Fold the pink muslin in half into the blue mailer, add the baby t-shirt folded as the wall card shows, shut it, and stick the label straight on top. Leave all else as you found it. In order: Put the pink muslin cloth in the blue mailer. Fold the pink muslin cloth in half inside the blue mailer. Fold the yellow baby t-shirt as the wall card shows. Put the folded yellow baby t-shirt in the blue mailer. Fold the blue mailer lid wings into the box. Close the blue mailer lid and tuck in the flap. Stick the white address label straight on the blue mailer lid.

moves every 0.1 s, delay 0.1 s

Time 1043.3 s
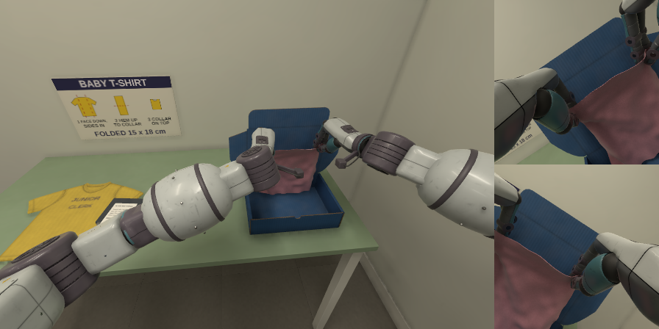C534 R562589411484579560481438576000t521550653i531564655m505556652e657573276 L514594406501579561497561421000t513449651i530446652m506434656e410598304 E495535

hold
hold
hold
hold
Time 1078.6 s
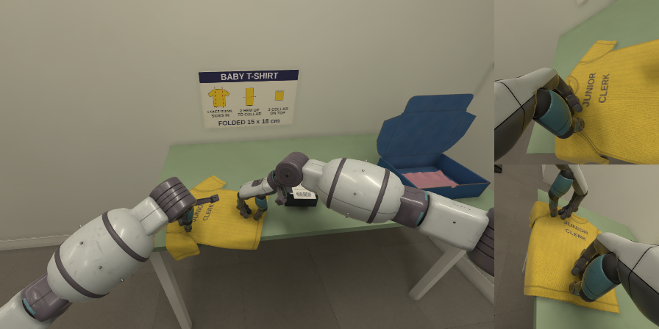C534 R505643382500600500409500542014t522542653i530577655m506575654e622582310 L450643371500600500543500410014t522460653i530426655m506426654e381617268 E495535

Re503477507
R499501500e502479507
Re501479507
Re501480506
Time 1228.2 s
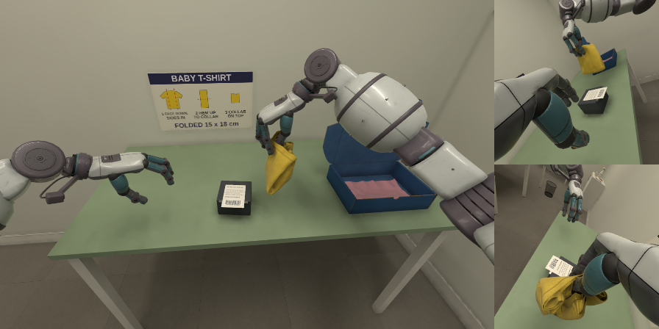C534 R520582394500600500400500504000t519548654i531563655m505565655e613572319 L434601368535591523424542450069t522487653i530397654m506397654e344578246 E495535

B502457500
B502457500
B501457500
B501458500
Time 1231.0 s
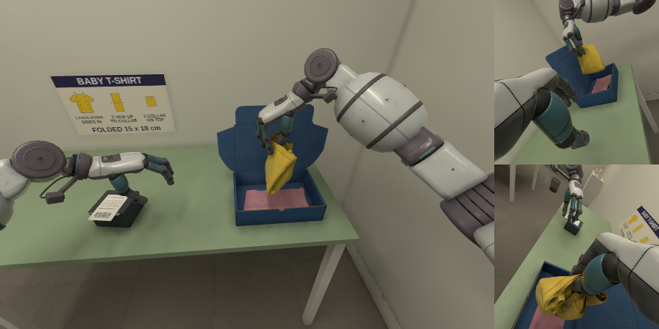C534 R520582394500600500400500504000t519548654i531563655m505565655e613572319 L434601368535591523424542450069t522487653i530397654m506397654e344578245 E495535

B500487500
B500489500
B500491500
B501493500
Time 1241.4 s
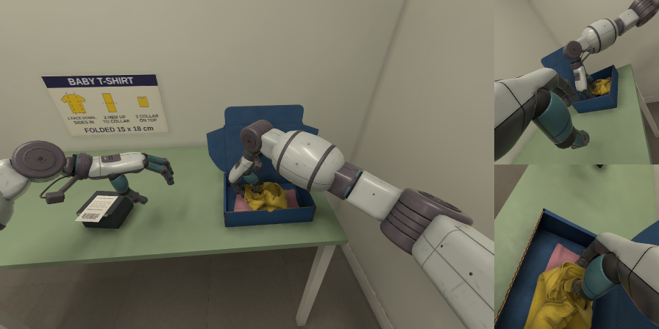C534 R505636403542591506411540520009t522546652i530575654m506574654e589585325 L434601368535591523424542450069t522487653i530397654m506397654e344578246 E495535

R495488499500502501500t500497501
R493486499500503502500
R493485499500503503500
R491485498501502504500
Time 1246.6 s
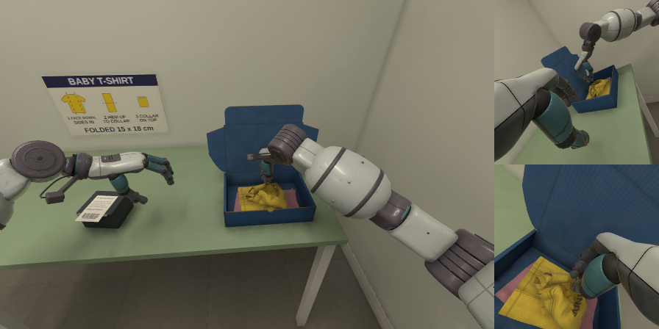C534 R519623407499600505488495599002t522547653i530569655m506569655e611599308 L434601368535591523424542450069t522487653i530397654m506397654e344578245 E495535

R504505500499501500500e504498499
R504505500
R504504500
R504505500
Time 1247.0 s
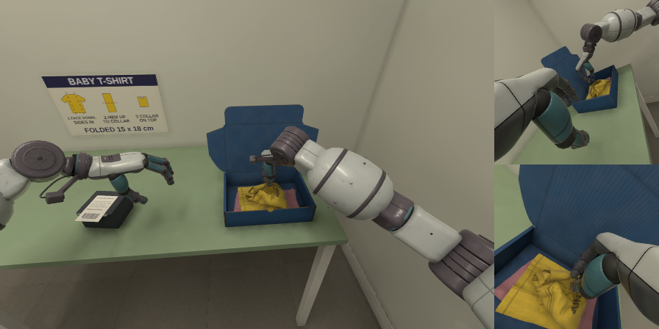C534 R521625407500600504489496599002t522547653i530569655m506569655e612598307 L434601368535591523424542450069t522487653i530397654m506397654e344578245 E495535

R503505500500501500500
R503505500
R502505500
R503505500499501500500
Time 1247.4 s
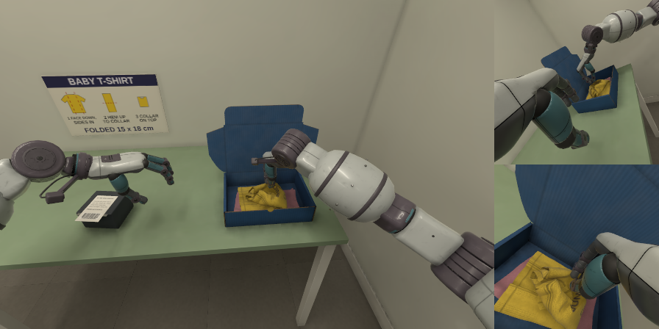C534 R522626407499600504490496599002t522547653i530569655m506569655e613599307 L434601368535591523424542450069t522487653i530397654m506397654e344578246 E495535

R503505500
R503505500
R502506500
R502506500
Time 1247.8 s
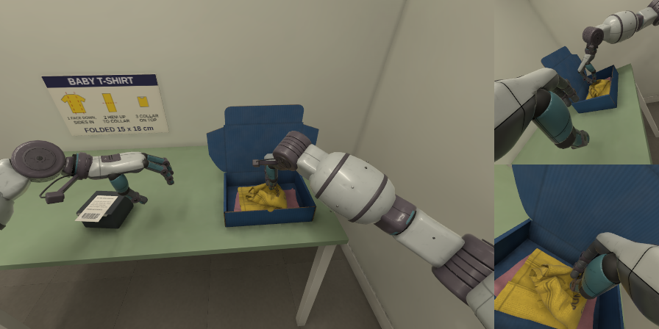C534 R523629407499600503491496599002t522547653i530569655m506569655e613600306 L434601368535591523424542450069t522487653i530397654m506397654e344578245 E495535

R501506500
R502505500
R501505500
R501506500
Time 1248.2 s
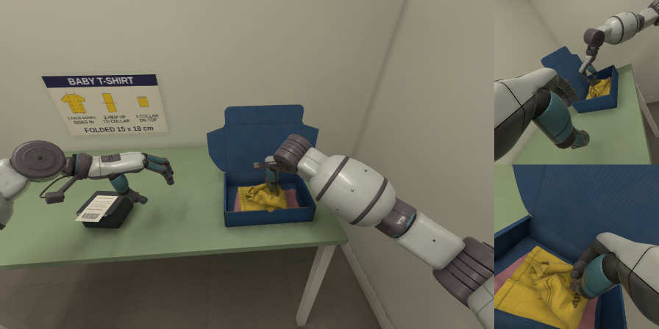C534 R524631407500600504490496599002t522547653i530569655m506569655e613601305 L434601368535591523424542450069t522487653i530397654m506397654e344578245 E495535

R501507499
R502506499
R501506500
R501506500
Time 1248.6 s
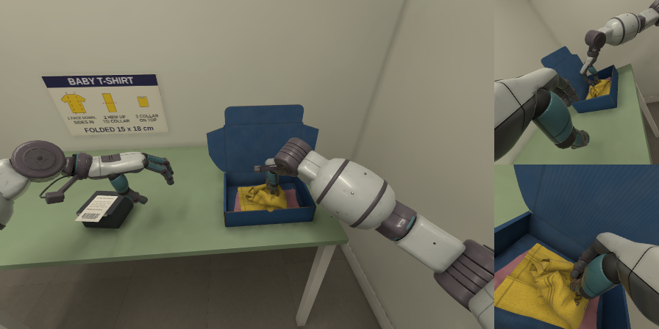C534 R524634407500600503490496599002t522547653i530569655m506569655e614602304 L434601368535591523424542450069t522487653i530397654m506397654e344578245 E495535

R500506500
R500504500
R500503500
R500501500
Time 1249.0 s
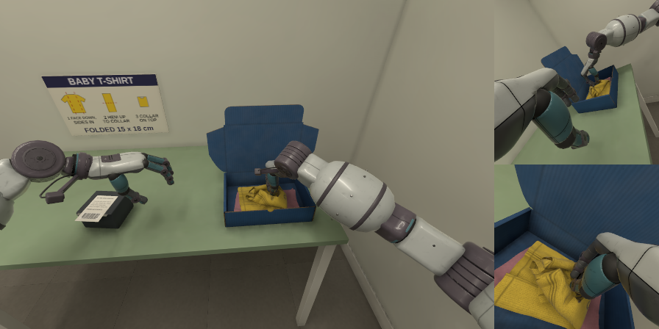C534 R525636407500600504491496599002t522547653i530569655m506569655e614603303 L434601368535591523424542450069t522487653i530397654m506397654e344578245 E495535

hold
hold
Rt500497501i500503500m500503500
R499500500t500493501i500506500m500506500
R498501499t500490500i500509500m500509500
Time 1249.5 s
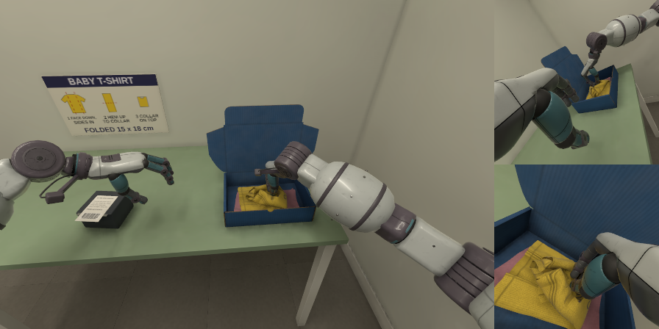C534 R525636407500600504491496599005t522546653i530571655m506571655e614603303 L434601368535591523424542450069t522487653i530397654m506397654e344578245 E495535

R496501499t500489500i500511500m500511500
R495502498t500489500i500511500m500511500
R494501498t500489500i500511500m500511500
R494501498t500489500i500511500m500511500
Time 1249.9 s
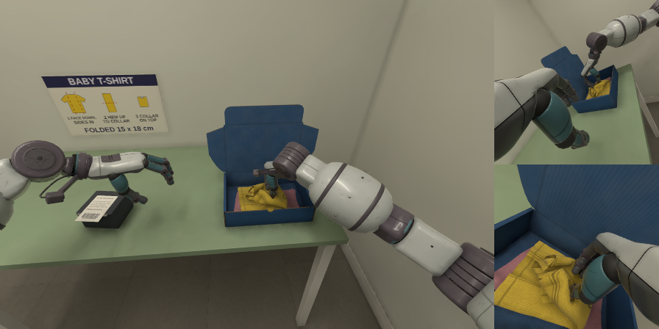C534 R523637406500600504491496599031t521533653i530584654m506583655e613603304 L434601368535591523424542450069t522487653i530397654m506397654e344578246 E495535

R494501499t500488500i500511500m500512500
R495501498t500488500i500511500m500512500
R495501498t500488500i500511500m500511500
R495501498t500487500i500511500m500511500
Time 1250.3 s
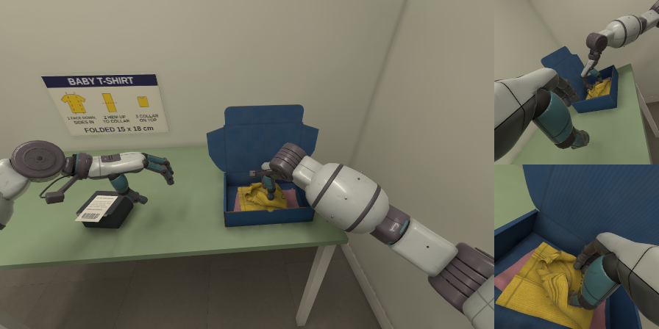C534 R521637405499600504490496599058t521519653i530597655m506598655e611604304 L434601368535591523424542450069t522487653i530397654m506397654e344578245 E495535

R495501499t500484499i500511500m500511500
R494501499t500486499i500511500m500511500e497498503
R494500499t500490500i500510500m500510500
R494500499
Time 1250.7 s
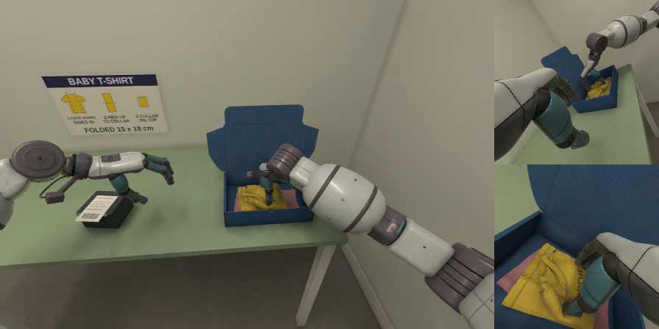C534 R519637405500600504491496599086t521504653i530610655m505610655e610604305 L434601368535591523424542450069t522487653i530397654m506397654e344578246 E495535

R494500499
R494500499
R494500499
R494500499t500501500
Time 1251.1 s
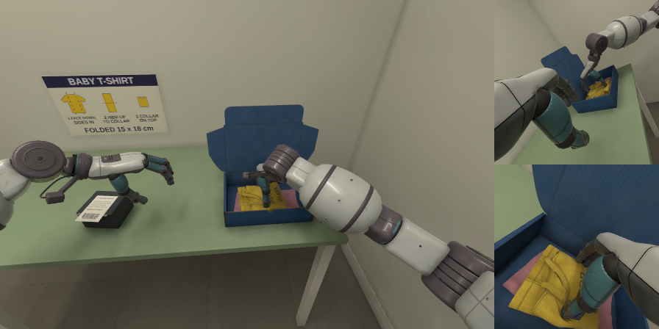C534 R516637405500600504491496599097t521499653i530616655m505616655e609604305 L434601368535591523424542450069t522487653i530397654m506397654e344578246 E495535

R494500499
R494500499
R494500499
R494500499
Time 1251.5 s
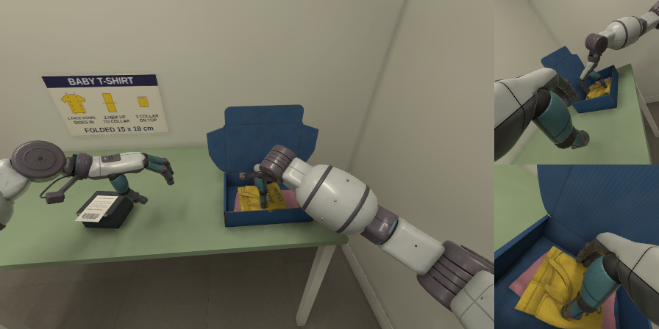C534 R513637404500600504490496599096t521500653i530616655m505616655e606605306 L434601368535591523424542450069t522487653i530397654m506397654e344578246 E495535

R494500499
R494500499
R494500499
R494500499
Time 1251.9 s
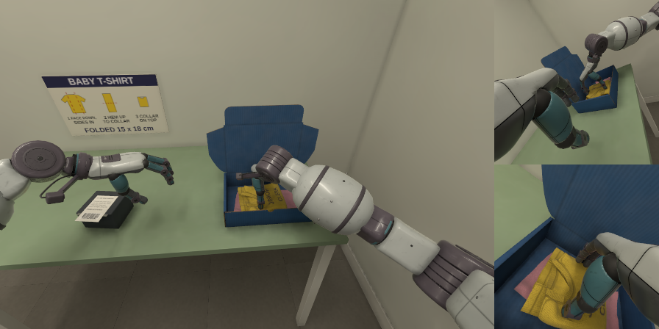C534 R511637404500600504491496599096t521500653i530616655m505616655e605606307 L434601368535591523424542450069t522487653i530397654m506397654e344578246 E495535

R495500499
R495500499
R494500499
R494500499
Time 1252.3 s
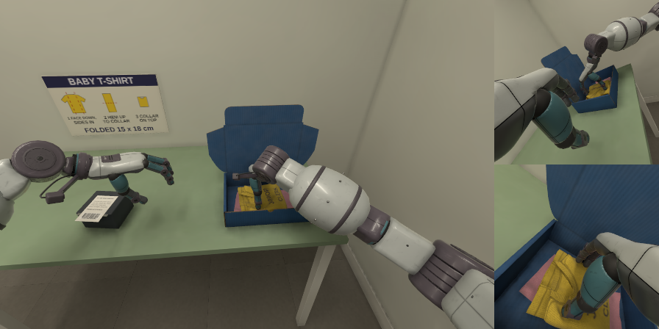C534 R508637403500600504491496599096t521500653i530616655m505616655e603606307 L434601368535591523424542450069t522487653i530397654m506397654e344578246 E495535

R494500499
R494501498
R494501498
R494500499
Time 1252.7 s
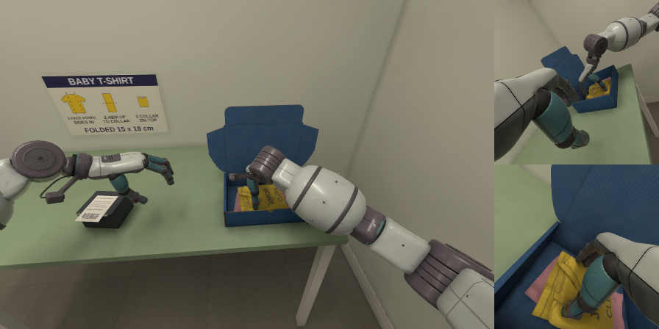C534 R506638403500600503491496599096t521500653i530616655m505616655e601607308 L434601368535591523424542450069t522487653i530397654m506397654e344578246 E495535

R494500499
R495500499
R496500499
R496500500
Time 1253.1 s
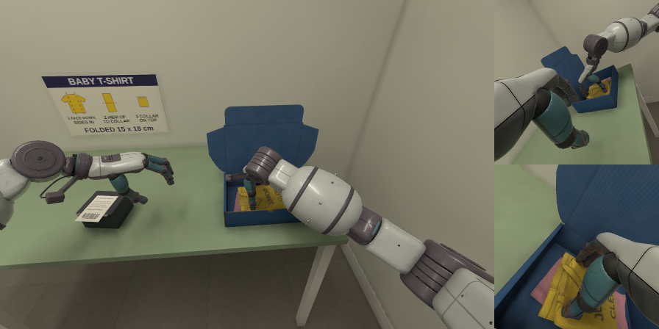C534 R504638402500600504490496599096t521500653i530616655m505616655e600607308 L434601368535591523424542450069t522487653i530397654m506397654e344578246 E495535

Re499497503
hold
hold
R500500499
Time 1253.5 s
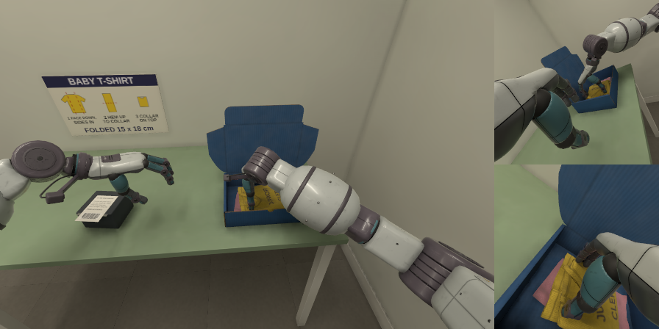C534 R503638402500600504491496599096t521500653i530616655m505616655e600606309 L434601368535591523424542450069t522487653i530397654m506397654e344578245 E495535

hold
R500498500
R499492500
R498485499
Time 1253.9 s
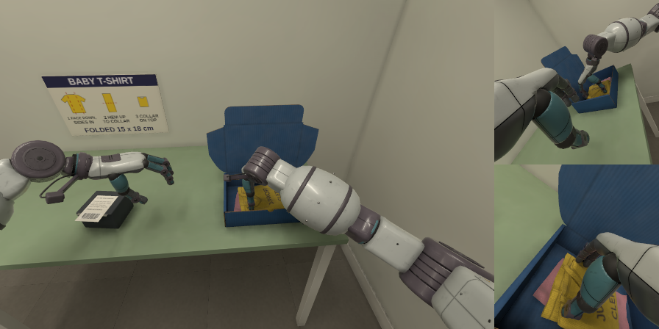C534 R503637402500600504491496599096t521500653i530616655m505616655e600606309 L434601368535591523424542450069t522487653i530397654m506397654e344578246 E495535

R499479499499500499500
R502474499498498499500
R506470499496494499500
R512470499494491499500
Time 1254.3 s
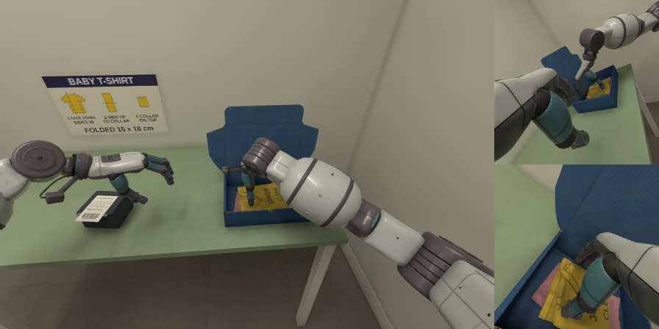C534 R503628401500600502488498599096t521500653i530616655m505616655e600602312 L434601368535591523424542450069t522487653i530397654m506397654e344578246 E495535

R518470499493490499500e513477507
R521473500493491499500e515478505
R522477501494491499500
R523482501496491499500
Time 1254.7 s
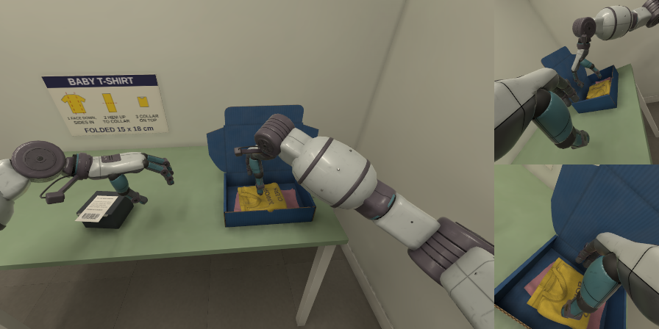C534 R510616401503600493475507597096t521500653i530616655m505616655e605593314 L434601368535591523424542450069t522487653i530397654m506397654e344578246 E495535

R525482502497491500500
R528484502498491500500
R530486502498491500500
R531489502498491499500
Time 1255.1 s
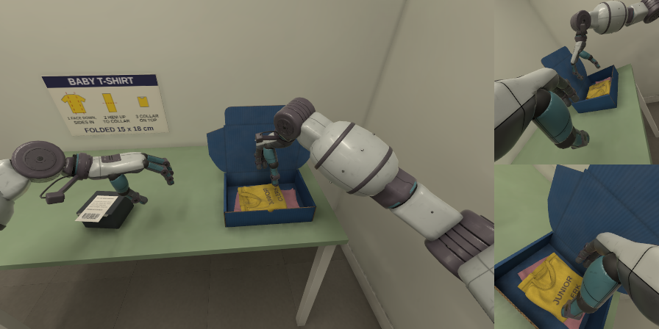C534 R521609401505599490462511592096t521500653i530616655m505616655e613589312 L434601368535591523424542450069t522487653i530397654m506397654e344578245 E495535

R530491502498492499500
R527494503498493499500
R521497502499495500500
R514498502499497500500
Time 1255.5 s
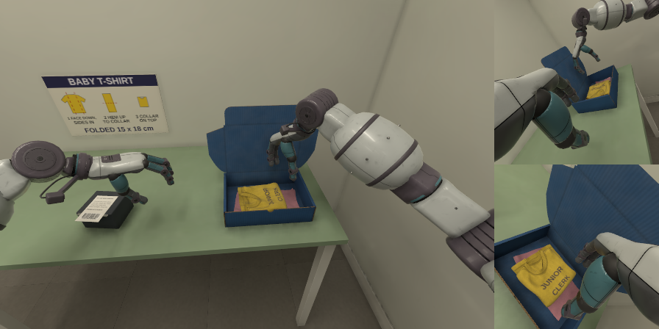C534 R532606402507599488453514587096t521500653i530616655m505616655e618586311 L434601368535591523424542450069t522487653i530397654m506397654e344578246 E495535

R507499501
hold
hold
hold
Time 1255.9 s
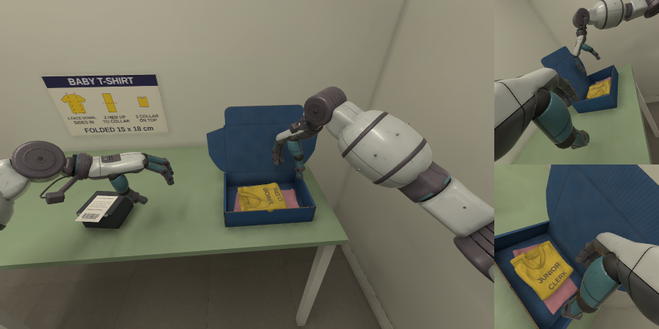C534 R536605403507599487451514586096t521500653i530616655m505616655e620586310 L434601368535591523424542450069t522487653i530397654m506397654e344578245 E495535

hold
Re491515499
Re481528499
R499501499500499500500e475533498
R499500500e473531498
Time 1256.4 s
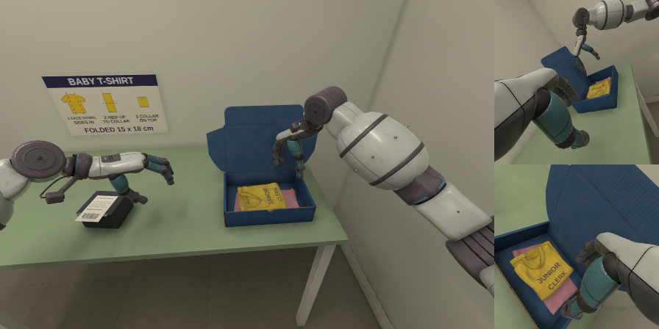C534 R536605403507599488451514586096t521500653i530616655m505616655e614594309 L434601368535591523424542450069t522487653i530397654m506397654e344578246 E495535

Re471530499
Re469529499
R500501500e467527499
Re466524499
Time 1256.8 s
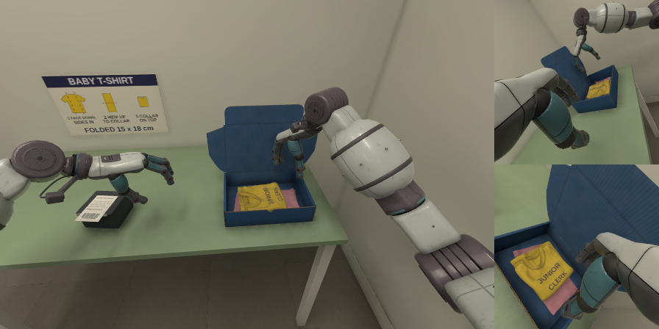C534 R536605402506599488450514586096t521500653i530616655m505616655e601606308 L434601368535591523424542450069t522487653i530397654m506397654e344578246 E495535

R500501500e464523499
Re462521499
Re463518499
hold
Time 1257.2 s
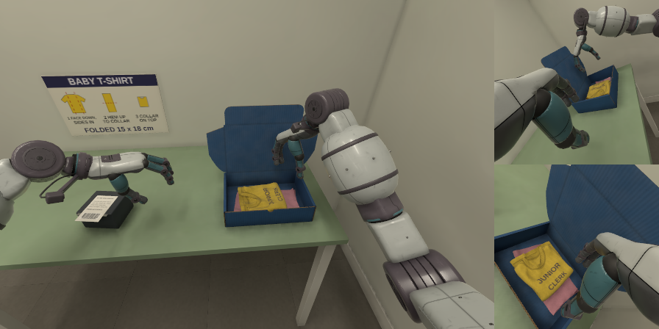C534 R536605403506599488450514586096t521500653i530616655m505616655e590613307 L434601368535591523424542450069t522487653i530397654m506397654e344578246 E495535

Re490504500
R501500500
hold
hold
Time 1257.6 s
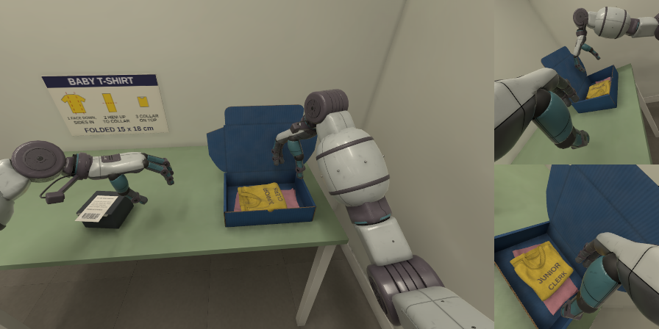C534 R536605403507599488450514586096t521500653i530616655m505616655e584616307 L434601368535591523424542450069t522487653i530397654m506397654e344578246 E495535

R504499498500502502500t500501500i500499500m500499500 L500500502499499498500t500496500i500502500m500501500
R509497497500503505500t500505500i500495500m500495500 L501499504498497495500t500493500i500505500m500504500
R515496496501505508500t500508500i500492500m500492500 L502499506497495492500
R519494495501506510500t500510500i500490500m500490500 L503498508497494491500i500505500m500504500
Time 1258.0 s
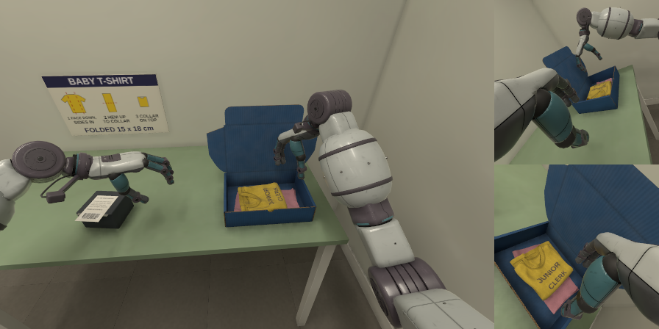C534 R537605402504599488451512587093t521501653i530614655m505615655e585617306 L435601369538590523427544448065t522484653i530399654m506398654e344579246 E495535

R522494494501507512500t500511500i500489500m500489500 L503498509496493489500i500501500m500500501
R523493495501507513500t500511500i500489500m500489500 L504498511495492487500t500490499i500506500m500503500
R523494495501508513500t500509500i500495500m500495500 L504498511495491487500t499500500i500501500m500502500
R523494496501508514500t500503500i500495500m500495500 L504498511495491487500t500495500i500504500m500503500
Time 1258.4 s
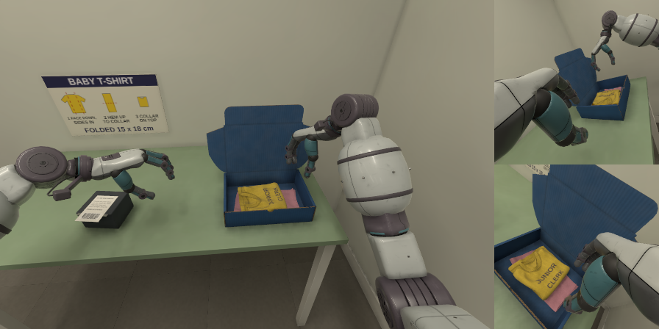C534 R545602400486598490459503591067t521514653i530601655m506602655e588622301 L436599373549584522440551439055t522478653i530404654m506401654e345582246 E495535

R522495497501508514500t500502500 L504499511495492487500t500505500i500498500m500501500
R522495497501508514500i500498500m500499500 L504499511495492487500t500504500
R521496498501508513500t501511499i500493499m500496499 L505499511495491487500
R520496499501508514500t500502500i500499500m500499500 L505499511496491487500e503507500
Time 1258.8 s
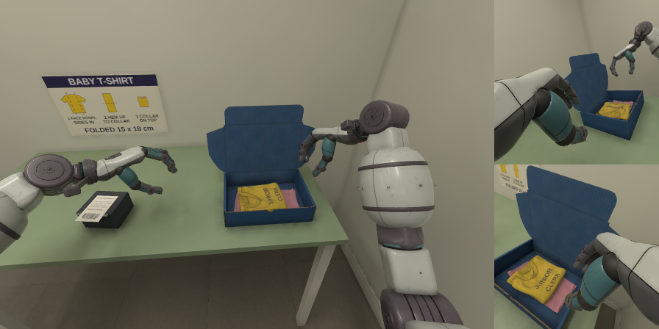C534 R555599399463593495471494596058t521519653i530596655m506597655e588628294 L439598378563574523460556427055t521479653i530404654m506404654e347587245 E495535

R519497499501508514500i500501500 L505500511496492487500e503507500
R518497499501507514500 L505500511495492487500
R517499499501507513500t500498500 L505501511495491487500
R516499500501508513500 L505501511495491487500
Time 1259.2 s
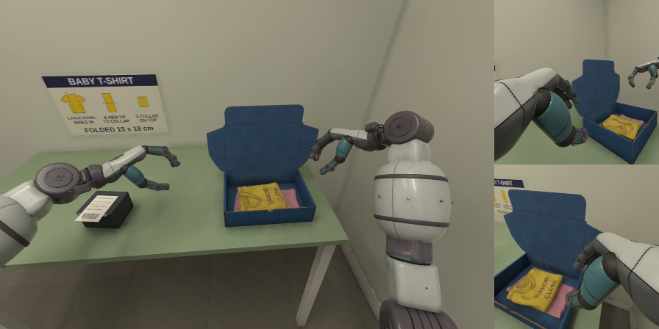C534 R561597399447585500482489598055t521521653i530595654m506596655e586632290 L441597382572564525478557421056t521480653i530404654m506404654e348589246 E495535

R515501500500508514500e486511491 L506502511495491487500
R514501500501508514500e484511492 L506501511495491487500
R514502501501508514500e486511490 L506501511496491487500
R513503502501508513500e495510487 L506502511496492487500
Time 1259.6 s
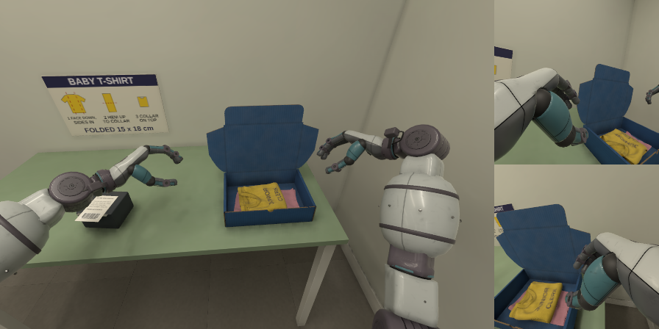C534 R567597399431572508496485599056t521520653i530596654m506596655e581636286 L443597387580552531499553415056t521480653i530404654m506404654e350591247 E495535

R512502504501508513500e503509485 L506502510495492487500
R512503506501508514500e500508487 L505502510495491487500
R512503507501508514500e499508488 L505501510495491487500
R511502509502508514500e501507488 L505502510495491487500
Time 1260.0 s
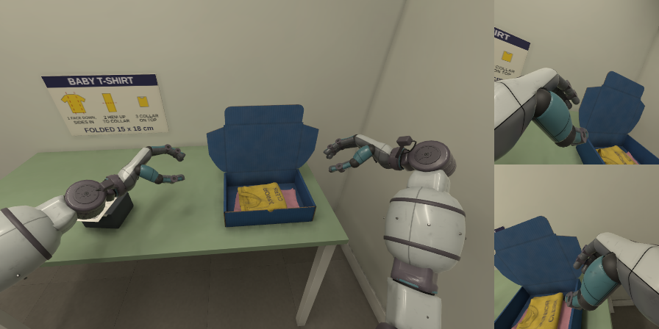C534 R572597401420557517510485598056t521520653i530596654m506596655e581640281 L446597392585538538518545413056t521480653i530404654m506404654e350590249 E495535

R511503511502508514500e497507490 L505502510495491487500
R510503512501508514500e496506492 L506502510495492487500
R508503513501508514500e499506491 L507503511495492487500
R508502514502508514500e502505489 L508503511495491487500
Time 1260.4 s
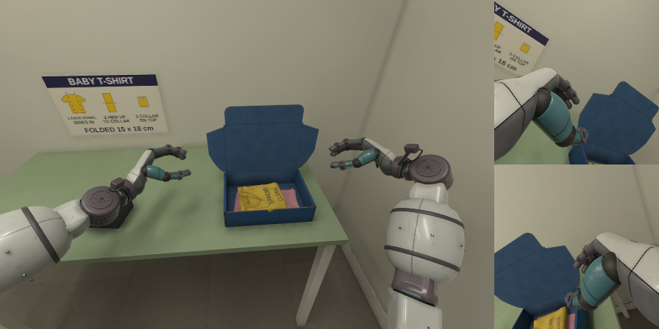C534 R576597406412540527524487596056t521520653i530596654m506596655e580642277 L448597396586524546537533413056t521480653i530404654m506404654e350585254 E495535

R507503515502508514500e502505490 L509501511495491488500
R506503515501508514500e501504491 L510501512495492488500
R504504515501509514500e499505492 L510502513495492487500
R503502516502509514500e498504493 L510502514495491487500
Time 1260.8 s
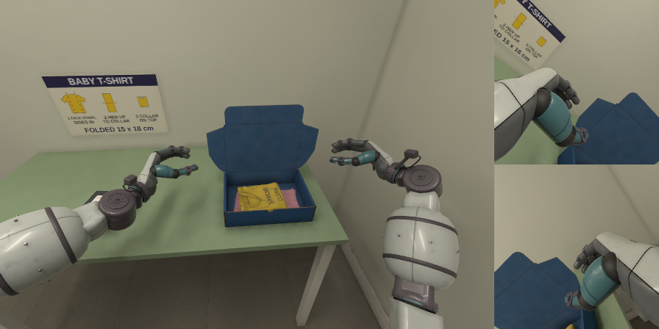C534 R579597413410519539538493592056t521520653i530596654m506596655e581645273 L452597402583511555553517417056t521480653i530404654m506404654e355587262 E495535

R501503516501508514500e497504494 L512503515495491487500
R498502517501507513500e498502496 L515500517495492488500
R490501518501505508500e501500500 L519501520497495493500
R481501520e496497507 L522500523
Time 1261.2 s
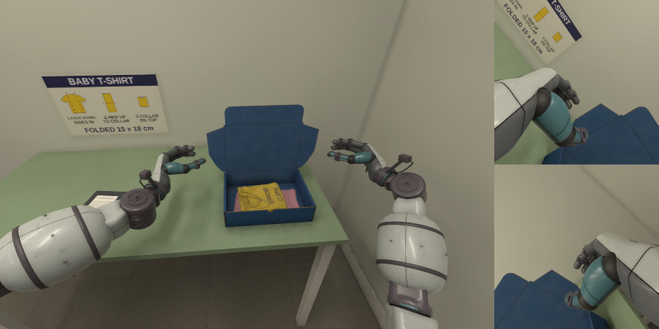C534 R579598421413502548548499587056t521520653i530596654m506596655e582645272 L457598409577500564564500423056t521480653i530404654m506404654e362592270 E495535

R473500520500501501500e494496510 L525501524
R468500519e500496508 L526499524
R472501515e501497506 L522499519
R480500511 L517500513
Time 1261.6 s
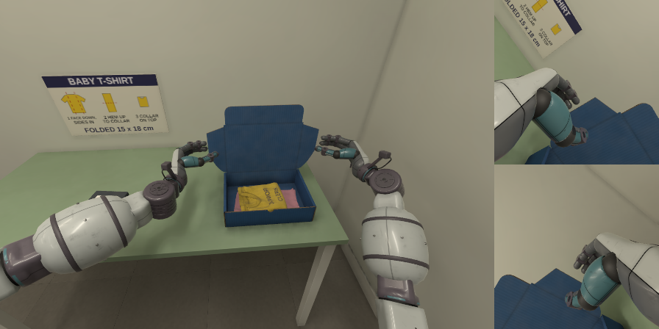C534 R567598429413500549549500587056t521520653i530596654m506596655e581643275 L467598419576500564564500424056t521480653i530404654m506404654e371593279 E495535

R489499505 L509500507
hold
hold
hold
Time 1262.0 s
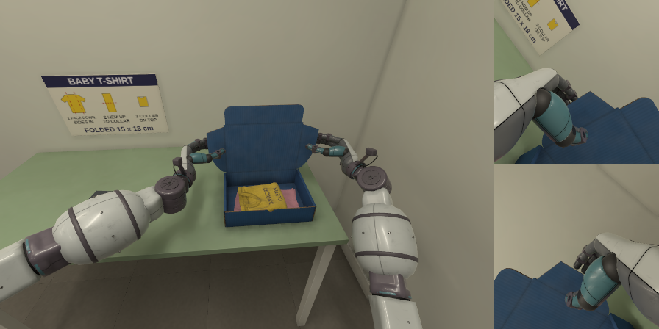C534 R563597431413500550550500587056t521520653i530596654m506596655e579643276 L470598422576500565565500424056t521480653i530404654m506404654e373594282 E495535

Rt500502500i500499500m500498500 Lt500498500i500501500m500501500
Rt500505500i500495500m500494500 Lt500495500i500504500m500505500
Rt500509500i500492500m500491500 L499500500t500491500i500508500m500508500
Rt500511500i500490500m500490500 Lt500489500i500510500m500510500
Rt500511500i500489500m500489500 Lt500490500i500511500m500511500
